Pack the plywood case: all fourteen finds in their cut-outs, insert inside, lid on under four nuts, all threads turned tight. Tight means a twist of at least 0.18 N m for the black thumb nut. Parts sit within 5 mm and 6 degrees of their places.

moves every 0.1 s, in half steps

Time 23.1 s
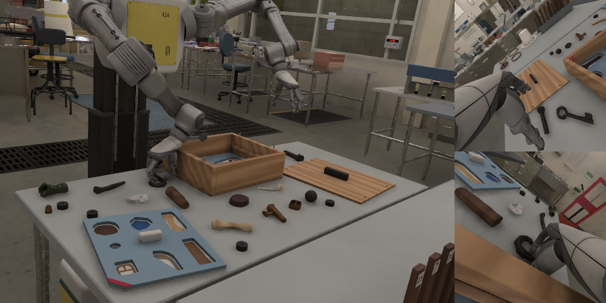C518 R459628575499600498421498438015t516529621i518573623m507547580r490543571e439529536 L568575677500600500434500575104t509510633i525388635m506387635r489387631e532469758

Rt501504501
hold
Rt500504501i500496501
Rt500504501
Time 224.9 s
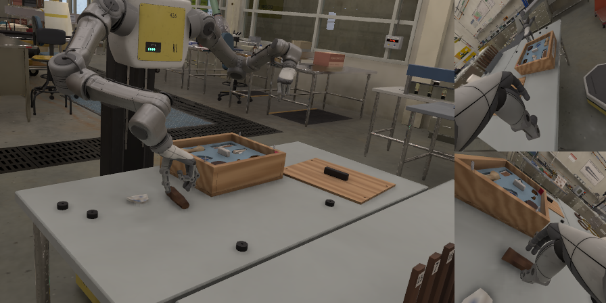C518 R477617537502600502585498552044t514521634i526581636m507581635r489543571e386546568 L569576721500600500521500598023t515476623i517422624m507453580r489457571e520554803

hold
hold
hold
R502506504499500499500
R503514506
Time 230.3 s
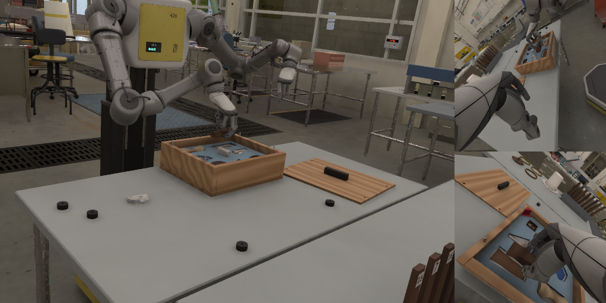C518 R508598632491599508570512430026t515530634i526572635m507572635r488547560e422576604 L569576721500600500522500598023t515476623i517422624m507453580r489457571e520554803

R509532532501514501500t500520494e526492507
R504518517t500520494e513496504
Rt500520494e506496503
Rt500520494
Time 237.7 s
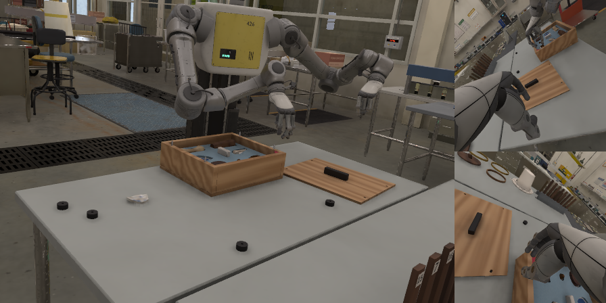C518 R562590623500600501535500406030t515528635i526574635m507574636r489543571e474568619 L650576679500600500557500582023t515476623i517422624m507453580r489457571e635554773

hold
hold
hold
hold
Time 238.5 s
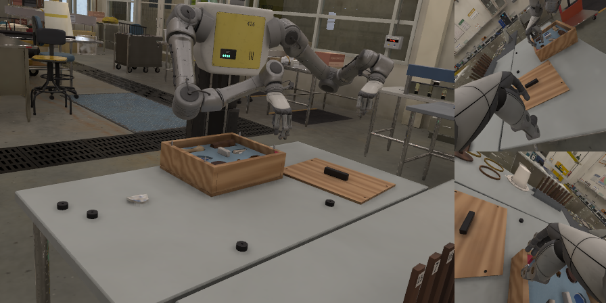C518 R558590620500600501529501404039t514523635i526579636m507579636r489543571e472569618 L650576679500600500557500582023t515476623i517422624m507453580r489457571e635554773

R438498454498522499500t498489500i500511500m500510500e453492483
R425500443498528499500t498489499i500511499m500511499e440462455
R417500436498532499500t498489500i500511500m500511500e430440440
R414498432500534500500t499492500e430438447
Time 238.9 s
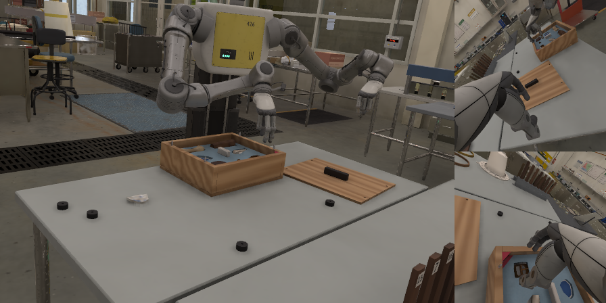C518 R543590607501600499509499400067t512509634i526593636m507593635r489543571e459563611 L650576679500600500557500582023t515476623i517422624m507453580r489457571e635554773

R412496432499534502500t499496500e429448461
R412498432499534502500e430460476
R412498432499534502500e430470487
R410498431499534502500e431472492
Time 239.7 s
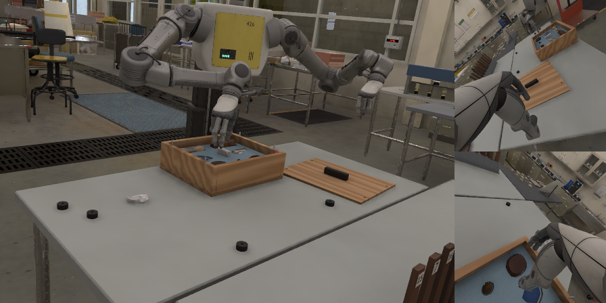C518 R506590578500600499460499408071t511507634i526595636m507595636r489543571e429540601 L650576679500600500557500582023t515476623i517422624m507453580r489457571e635554773

R410496431500534500500e448432492
R411496434500534500500e451464506
R411498434499534502500e458480510
R410500431499534502500e462484512
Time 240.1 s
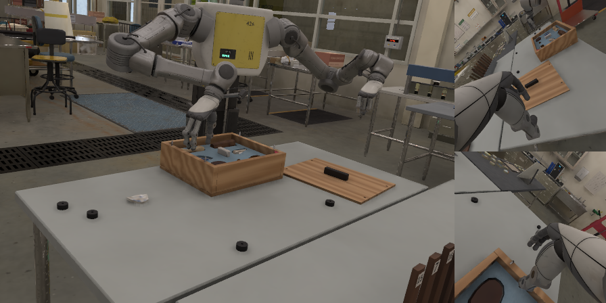C518 R487590563499600499439499421071t511507634i526595636m507595636r489543571e418530601 L649576679500600500557500582023t515476623i517422624m507453580r489457571e635554773

R412504432497534501500e469486510
R412508432497534501500e473488509
R413518434499532502500
R419530436497530501500
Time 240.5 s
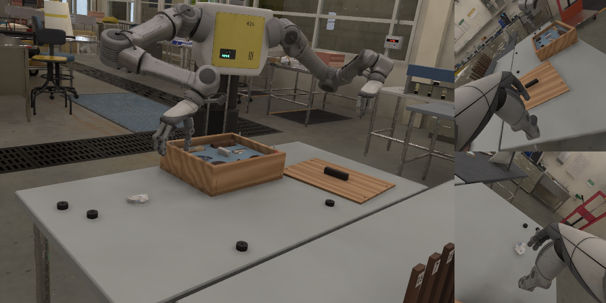C518 R469593548498600500422498438071t511507634i526595636m507595636r489543571e412528603 L650576679500600500557500582023t515476623i517422624m507453580r489457571e635554773

R422546440497530501500
R427558443498528499500
R435570451497524501500e517526500
R445576459497522501500
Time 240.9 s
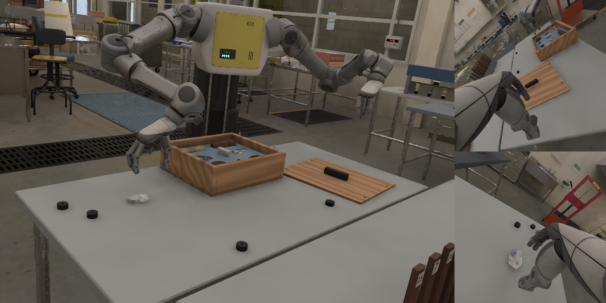C518 R455606537498600499411498455071t511507634i526595636m507595636r489543571e412532605 L649576679500600500557500582023t515476623i517422624m507453580r489457571e635554773

R457572467497516501500
R468562478497512501500
R481544487e521534506
R493528495
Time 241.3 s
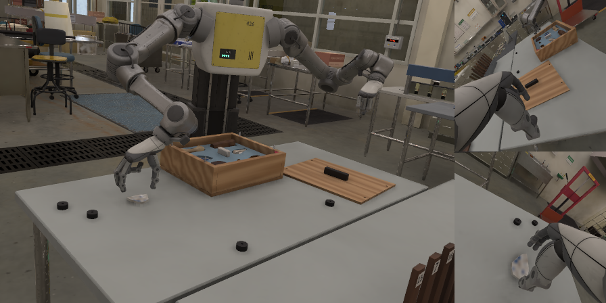C518 R449618532498600499408497462071t511507634i526595636m507595636r489543571e417539605 L649576679500600500557500582023t515476623i517422624m507453580r489457571e635554773

hold
R501504503500500500500
hold
hold
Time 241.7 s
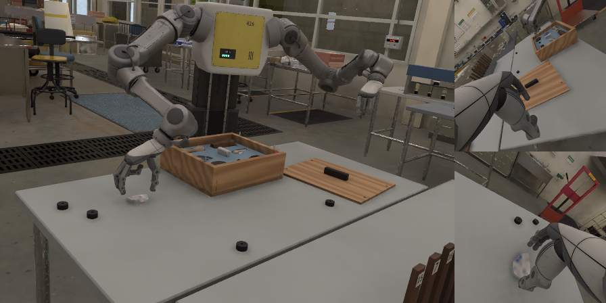C518 R449619532497600499408497462071t511507634i526595636m507595636r489543571e418540606 L649576679500600500557500582023t515476623i517422624m507453580r489457571e635554773

hold
hold
R501504503498502499500
R501510504
R501520504
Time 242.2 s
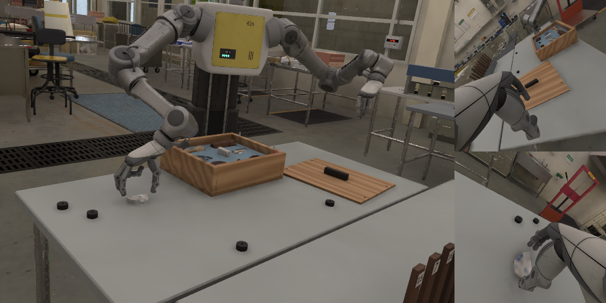C518 R449621532498600499407497463071t511507634i526595636m507595636r489543571e418541606 L649576679500600500557500582023t515476623i517422624m507453580r489457571e635554773

R499526502
R499524502
R497516501
hold
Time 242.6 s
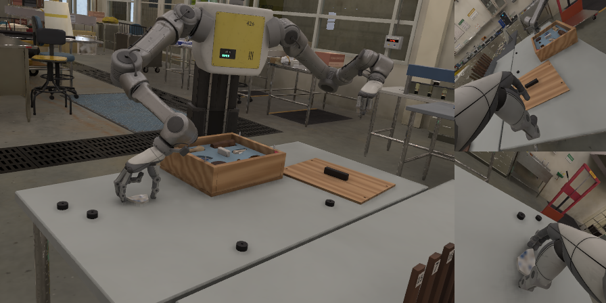C518 R449625532498600499407497462071t511507634i526595636m507595636r489543571e420544606 L649576679500600500557500582023t515476623i517422624m507453580r489457571e635554773

hold
hold
R499500502t500502500i500498500m500497500
Rt501504500i500496500m500495500
Rm500495500
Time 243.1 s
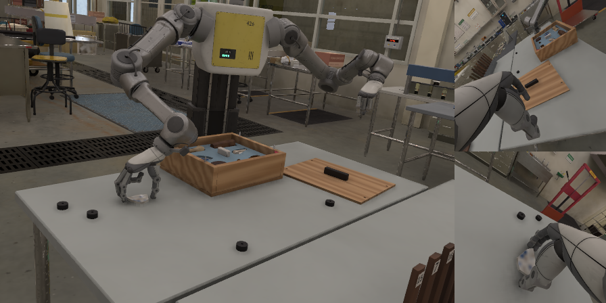C518 R449625532498600499407497462067t512508634i526592636m507591636r489543571e420544606 L649576679500600500557500582023t515476623i517422624m507453580r489457571e635554773

R497500501i500496500m500495500
Rt501504500i500496500m500495500
Ri500496500m500495500
Rt501504500i500495500m500494500
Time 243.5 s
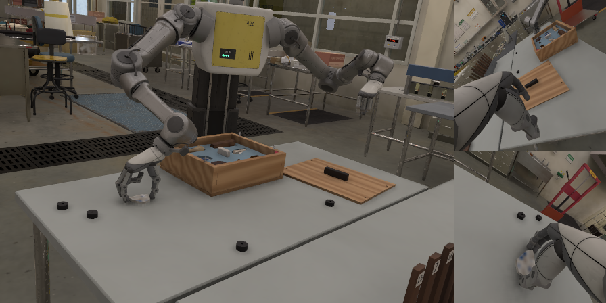C518 R449625532498600499407498462059t512511634i526587636m507585636r489543571e420544606 L650576679500600500557500582023t515476623i517422624m507453580r489457571e635554773

Rt501504500i500495500m500494500
Rt500500499i500495500m500494500
Ri500494500m500500499
Ri500494500
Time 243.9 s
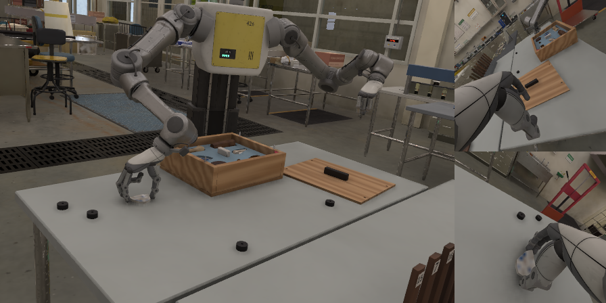C518 R449625532498600499407497463056t512510633i526581636m507583635r489543571e420544606 L649576679500600500557500582023t515476623i517422624m507453580r489457571e635554773

Rt500501501i500494500
Rt501506501i500498500m500497500
Rt501513500i499496499m500494499r500500498
Rt501519498i499493498m500492498r500500497
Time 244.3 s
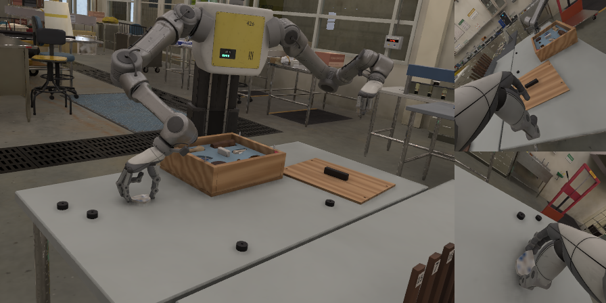C518 R449625532498600499407497462053t512511634i526580636m507581635r489543570e420544606 L649576679500600500557500582023t515476623i517422624m507453580r489457571e635554773

Rt501519498i499492498r500500497
Rt501519498i499490498m500492498r500500497
Rt501518498r500500497
Rt501518498r500500497
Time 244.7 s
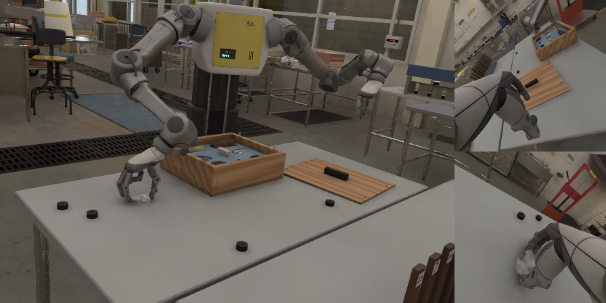C518 R449625532498600499407497462051t512512634i526579636m507581635r489544566e420544606 L649576679500600500557500582023t515476623i517422624m507453580r489457571e635554773

Rt501518498r500500497
Rt501518498r500501497
R497494501t501518498r500501497
R497484501t501518498r500501497
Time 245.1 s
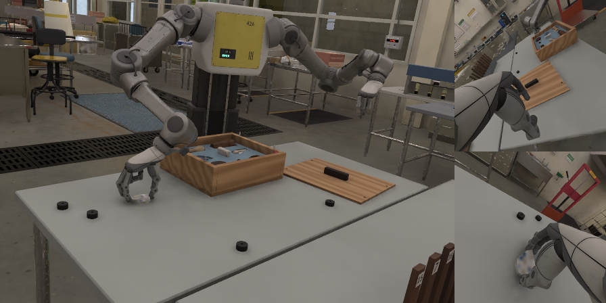C518 R449625532498600499407497463051t512512634i526579636m507581635r489544563e420544606 L650576679500600500557500582023t515476623i517422624m507453580r489457571e635554773

R501468504500496500500t501518498r500501498
R507454511500490500500t501518498
R510438519500478500500t501518498r500502499e461462501
R514422524500466500500t501518498e447448504
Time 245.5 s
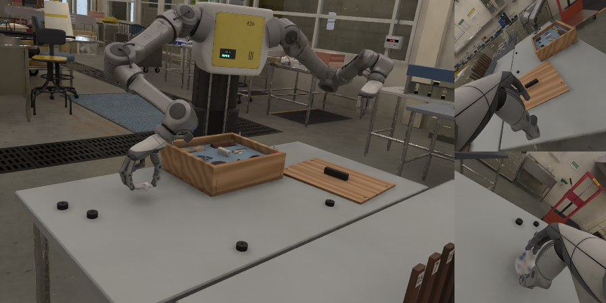C518 R451614535497600498412497452051t512512634i526579636m507581635r489546561e414539607 L649576679500600500557500582023t515476623i517422624m507453580r489457571e635554773

R520414533500454500500t501518498e439442510
R527418542501444498500t501518498e436442517
R532432548501436498500t501518498e439446522
R532452552503430499500t501518498e441452527
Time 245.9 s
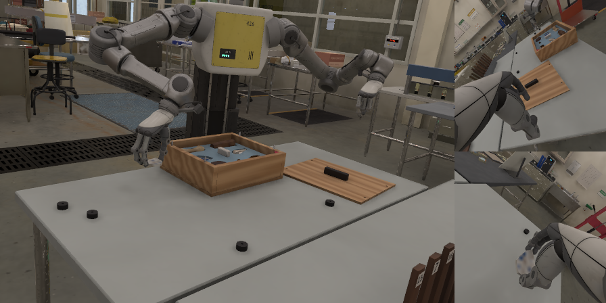C518 R457598543498600497439496421051t512512634i526579636m507581635r489547560e401527610 L649576679500600500557500582023t515476623i517422624m507453580r489457571e635554773

R534472553503426499500t501518498e447460529
R534486553501426498500t501518498e453466530
R534496553501426498500t501518498
R534500553503426499500t501518498
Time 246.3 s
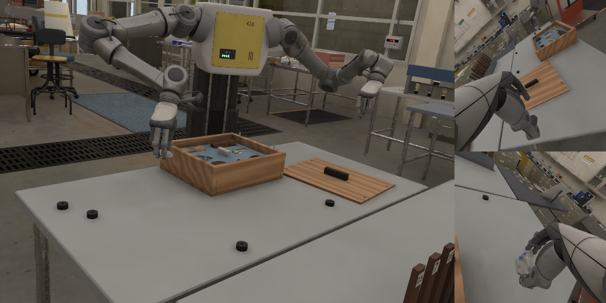C518 R463596553500600497481497402051t512512634i526579636m507581635r489547560e391519616 L649576679500600500557500582023t515476623i517422624m507453580r489457571e635554773

R534500553503426499500t501518498
R534500553501426498500t501518498m500492499
R534500553501428498500t501518498e479470516
R534500553501426496500t501518498
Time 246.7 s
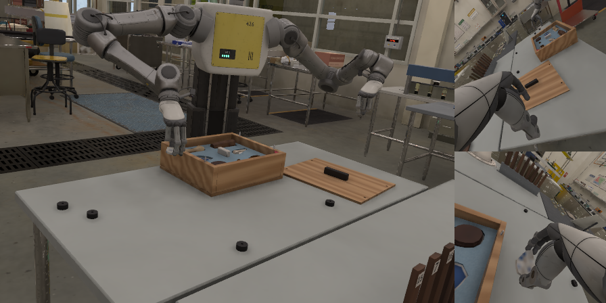C518 R472596565501600497539497408051t512512634i526579636m507581635r489547560e385514621 L649576679500600500557500582023t515476623i517422624m507453580r489457571e635554773

R535498551501426496500t501518498
R534500553501426498500t501518498
R534500553503426499500t501518498
R535498551503428499500t501518498
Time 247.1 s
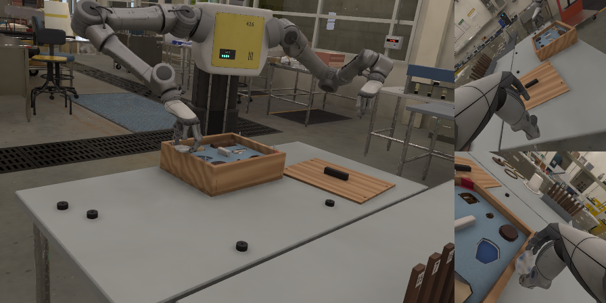C518 R479596576502600499581498441051t512512634i526579636m507581635r489547560e384508621 L649576679500600500557500582023t515476623i517422624m507453580r489457571e635554773

R536498552503426499500t501518498e533440461
R538498554501426498500t501518498e553426447 Le501496498
R535500549501430498500t501518498e575410436
R533502548503434499500t501518498e608398425
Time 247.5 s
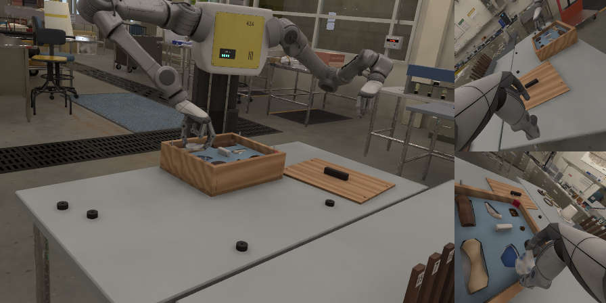C518 R487597587503600500599497489051t512512634i526579636m507581636r489547560e393494612 L649576679500600500557500582023t515476623i517422624m507453580r489457571e635554773

R526510539502442501500t501518498
R519522528499454502500t501518498
R511530521499466502500t501518498
R507528515502478501500t501518498
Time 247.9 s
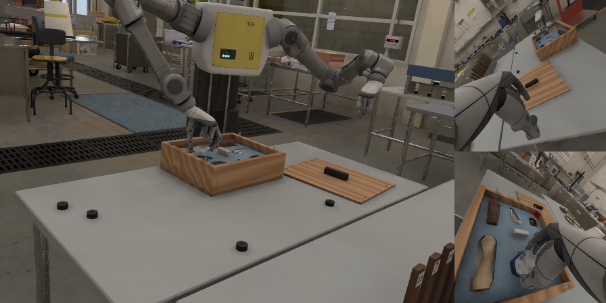C518 R491601592503600501598497519051t512512634i526579636m507581636r489547560e415481600 L650576679500600500557500582023t515476623i517422624m507453580r489457571e635554773

R503518510502488501500t501518498
Rt501518498
R499500504500498500500t501518498
Rt501518498
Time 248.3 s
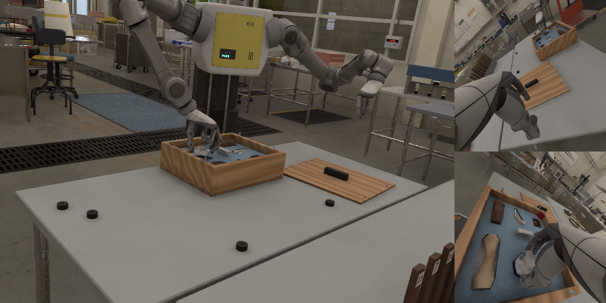C518 R491603593502600502597497523051t512512634i526579636m507581636r489547560e420481597 L649576679500600500557500582023t515476623i517422624m507453580r489457571e635554773

Rt501518498
R502504501t501518498
R506510500498500499500t501518498
R508516501496500499500t501518498
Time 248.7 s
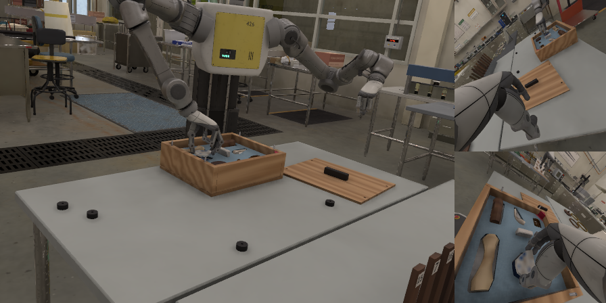C518 R493605593503600501597497523051t512512634i526579636m507581636r489547560e420482597 L650576679500600500557500582023t515476623i517422624m507453580r489457571e635554773

R504518501t501518498
R499512502t500509499i499495499m500496499
R497504501t500501500i500499500m500499500
Rt500499500i500501500m500501500
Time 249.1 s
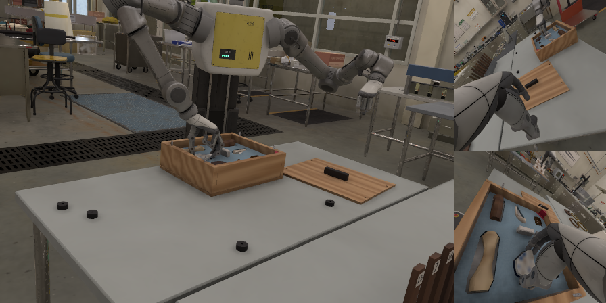C518 R493607593503600500597497523054t512510634i527580636m507582636r489547560e418486597 L649576679500600500557500582023t515476623i517422624m507453580r489457571e635554773

hold
Rt500499500i500501500m500501500
Ri500501500m500501500
Rt499496500i500506500m500506500
Rt499494500i499512500m500512500r500498505
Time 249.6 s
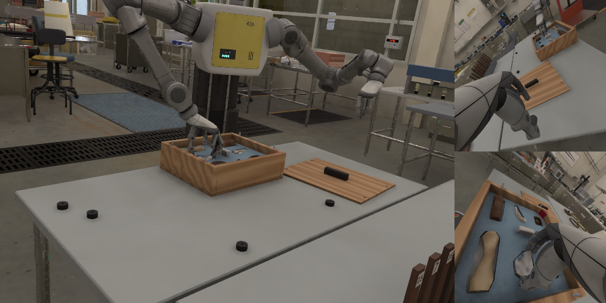C518 R493607593503600500597497523061t512508634i527584636m507586636r489547560e418486597 L649576679500600500557500582023t515476623i517422624m507453580r489457571e635554773

Rt499496500i499511500m500510500
Rt500499500m500505500r500499506
Rt500502500r500499506
Rt501503500r500499505
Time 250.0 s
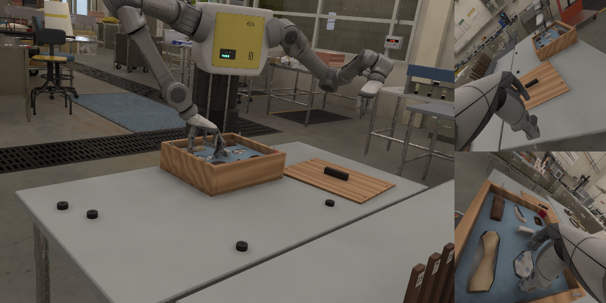C518 R493607593503600500597497523071t511506634i526593636m507594636r489544569e418486597 L649576679500600500557500582023t515476623i517422624m507453580r489457571e635554773

Rr500499504
Rt500502500
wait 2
R499490502 L495500496t500499499i500501499
R495480502 L490504488t501495499i501505499m500500499r500500499
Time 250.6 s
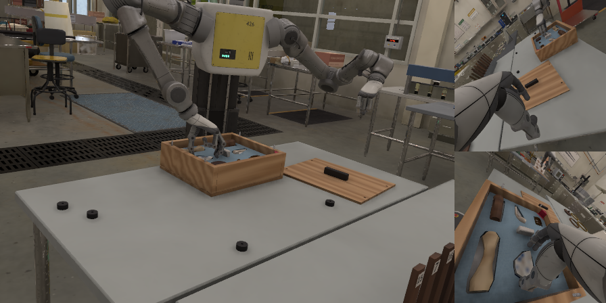C518 R493607593503600500597497523069t512508634i526593636m507594636r489544571e418486597 L649576679500600500557500582022t515476623i517422624m507453580r489457571e635554773

R486464503500502500500 L484510475500502500500t500498500i500502500m500500501r500500501
R476450502500506500500 L477516464500504500500t500498500i500502500m500500499r500500501
R470448502500506500500 L476516461t500501500i500499500m500500501r500500501
R469454504500506500500 L476514466498502499500
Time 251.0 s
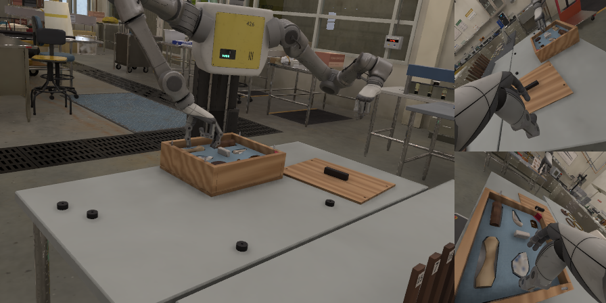C518 R489597593503600500598497520069t512508634i526593636m507594636r489544571e414477601 L646579672500600501558500581018t516474622i517425623m507453580r489457572e637556768

R471458502500506500500e470470525 L478514466498502499500
R470458502500506500500e450488533 L477516464497502501500
R452452502500510500500e429494549 L471522451497504501500
R435446504502512501500e417492563 L461528437498506499500
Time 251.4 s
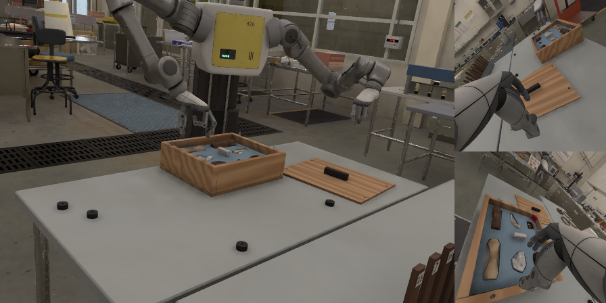C518 R483589593503600499599497516069t512508634i526593636m507594636r489544571e403472609 L642583665499600500559501580019t516474622i517425623m507453581r489457572e637559761

R418448504502516501500e412490577 L455532426498506499500
R406454506502518501500e415490586 L452536421498506499500
R400460506502520501500e414500594 L452538416497506501500
R397472507502520501500e419514598 L452538416497506501500
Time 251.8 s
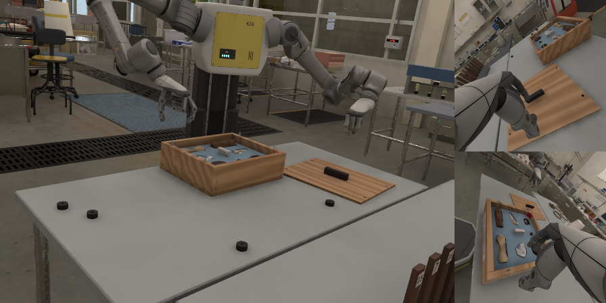C518 R463578594502600499600498502069t512508634i526593636m507594636r489544571e384471627 L631592646499600499564501577019t516474622i517424623m507453581r489457572e637565746

R394484504501522503500e431520596 L452540416498506499500
R392494505503522503500e441522591 L453546419498506499500
R394498504504522501500e453518583 L458556427
R399498503502520501500 L465568438497504501500
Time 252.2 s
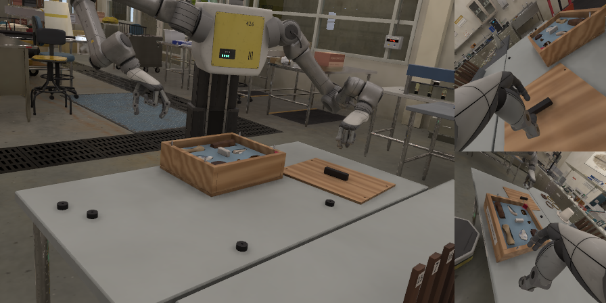C518 R441576595501600500599499486069t512508634i526593636m507594636r489544571e371475648 L622602629498600499567501575019t516474622i517424623m507453581r489457572e633572730

R413498504499518502500 L474572454
R430498504499514502500 L482568468e466528471
R451498506501510503500 L489554483
R469498504501506503500 L496536494498500499500
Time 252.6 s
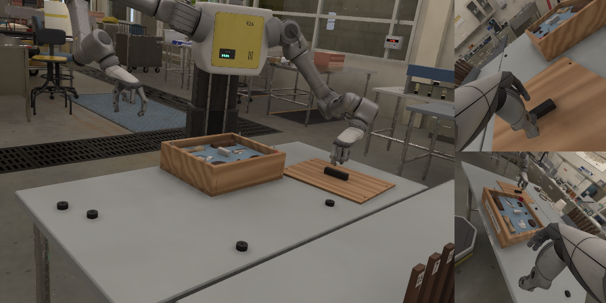C518 R425576595501600500597499476069t512508634i526593636m507594636r489544571e367475659 L617616621498600499568502573019t516474622i517424623m507453581r489457572e627577723

R482498502e502494501 L500518500
hold
hold
hold
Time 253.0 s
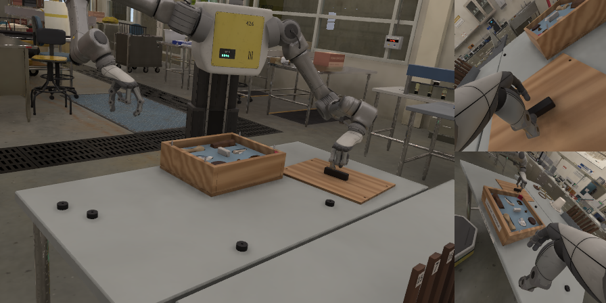C518 R423576595500600500597500475069t512508634i526593636m507594636r489544571e367474659 L617618621498600499568502573019t516474622i517424623m507453581r489457572e626578723

hold
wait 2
R504498501
hold
R503496503
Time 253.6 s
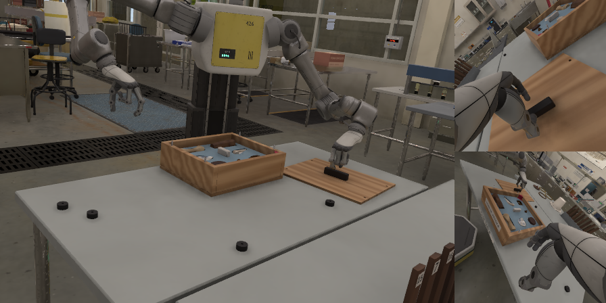C518 R423576595500600500597500475069t512508634i526593636m507594636r489544571e367474659 L617618621498600498568502573019t516474622i517424623m507453581r489457572e626578723

hold
hold
L501506503498502499500
L501514503
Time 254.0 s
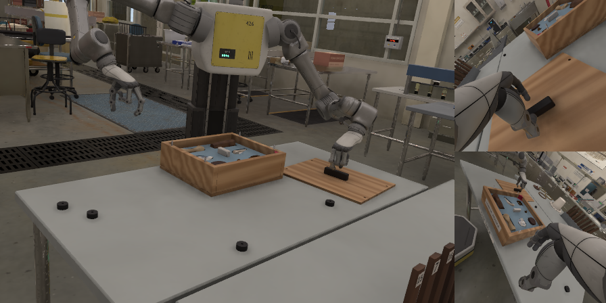C518 R423576595500600500597500475069t512508634i526593636m507594636r489544571e367474659 L617619621499600498568503573019t516474622i517424623m507453581r489457572e626578723

L501524504
L501530503
L501528503
L499518502
